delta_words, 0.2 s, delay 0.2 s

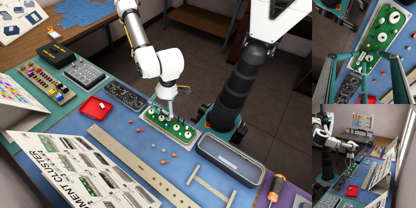R 37 643 454, -2 100 3, -64 1 -76, 35, tips 0 -23 200, 20 11 199, -21 12 199. Base. Camera 684, 0 79 62, 100 0 0

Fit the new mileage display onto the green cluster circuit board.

R right 1 up 30 close 5t500502499i498500500m502498500 B500500500
